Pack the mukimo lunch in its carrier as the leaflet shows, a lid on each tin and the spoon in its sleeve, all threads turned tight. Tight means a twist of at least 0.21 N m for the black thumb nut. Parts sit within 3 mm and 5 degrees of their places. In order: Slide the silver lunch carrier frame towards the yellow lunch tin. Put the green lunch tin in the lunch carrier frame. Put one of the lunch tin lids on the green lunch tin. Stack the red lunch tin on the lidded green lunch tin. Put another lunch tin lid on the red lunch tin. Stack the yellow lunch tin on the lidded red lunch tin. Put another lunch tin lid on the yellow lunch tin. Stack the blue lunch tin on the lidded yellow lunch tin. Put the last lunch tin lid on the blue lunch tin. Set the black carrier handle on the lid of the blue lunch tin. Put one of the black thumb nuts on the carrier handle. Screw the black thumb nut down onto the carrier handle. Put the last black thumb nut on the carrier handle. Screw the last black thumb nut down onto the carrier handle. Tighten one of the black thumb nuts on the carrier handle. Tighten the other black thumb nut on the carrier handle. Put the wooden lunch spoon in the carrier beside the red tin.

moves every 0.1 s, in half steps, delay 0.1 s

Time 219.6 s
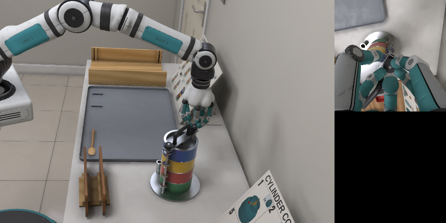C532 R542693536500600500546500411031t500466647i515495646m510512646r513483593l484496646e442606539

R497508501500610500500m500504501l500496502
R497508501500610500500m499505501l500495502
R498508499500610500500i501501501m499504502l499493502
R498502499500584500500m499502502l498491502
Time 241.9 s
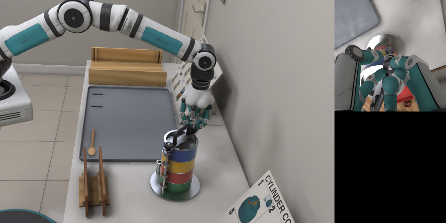C532 R542694536500600500517500401031t500466647i515494646m511511646r513483593l483498647e443606539

R497508501500610500500m496507502l505490500
R497506501502598501500i501502500m495508501l505488500
R497498498500558500500
R498492499500508500500i497496499m503494498l497501501
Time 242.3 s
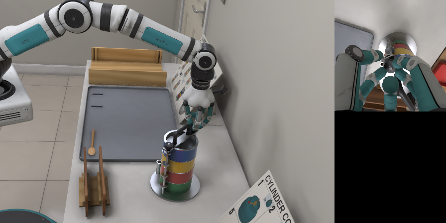C532 R541694536500600500444500417034t500466647i517498647m508517648r513483593l486494646e443607539

R497490501500452500500i496493498l492512500
R496492500500412500500i497496499m503495499l495508500
R496496500500396500500i500501500l499501500
R498496499500392500500l502498500
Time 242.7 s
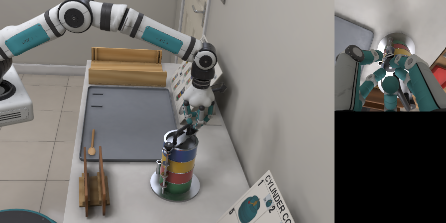C532 R541693536500600500468500405032t500466647i514492646m510512646r513483593l483497647e442606540

R498498499500392500500
R498500499500392500500
R497504501500420500500
R497512501500462500500
